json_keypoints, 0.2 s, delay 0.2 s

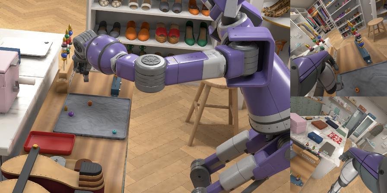R 517 -324 420, 0 0 -100, 100 0 0, 96, tips 15 -12 123, 21 106 124, 4 106 125, -13 107 122. L 610 31 97, 0 -3 -100, -33 95 -3, 8, tips 18 -30 106, 18 -63 108, 7 -43 74, -10 -40 66. Base. Camera 343 1640 879, 2 -89 -46, -99 -7 9
{"right": {"points": [516.6, -323.6, 540.4, 458.8, -323.7, 420.3, 574.8, -323.7, 420.5], "thumb": [14.9, -12.0, 123.1], "index": [21.1, 105.6, 124.2], "middle": [3.9, 106.3, 125.3], "ring": [-12.5, 106.7, 121.6]}, "left": {"points": [610.3, 35.0, 216.8, 605.7, 44.0, 96.4, 614.7, 18.0, 97.3], "thumb": [17.7, -30.5, 106.5], "index": [17.7, -63.0, 107.6], "middle": [6.7, -42.9, 73.9], "ring": [-9.9, -40.2, 65.7]}, "base": [0.0, 0.0, 0.000]}

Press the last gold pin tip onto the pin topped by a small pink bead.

{"right": {"points": [516.6, -323.6, 540.6, 458.7, -323.6, 420.5, 574.7, -323.6, 420.6]}, "left": {"points": [652.7, 103.3, 174.4, 651.5, 113.6, 54.0, 654.8, 85.7, 54.9], "thumb": [17.7, -31.0, 106.5], "index": [17.6, -62.8, 107.4], "middle": [6.6, -43.3, 73.6], "ring": [-9.9, -40.3, 65.4]}, "base": [0.0, 0.2, 0.000]}
